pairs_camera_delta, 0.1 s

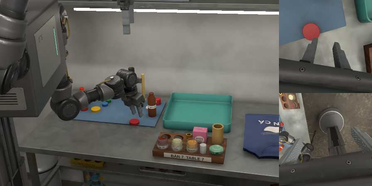R -33 -210 1274, 5 91 42, -8 43 -90, 110. L -10 95 1969, 23 78 59, 72 26 -64, 35. Base. Camera 1004, -5 -90 -42

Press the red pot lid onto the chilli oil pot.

R: position x=+0 y=+0 z=+0 | L: position x=-10 y=+7 z=+29 rotation rx=-0.2 ry=-7.2 rz=-3.5 grip=+25 | base forward=+0 left=+0 turn_left=+0.0
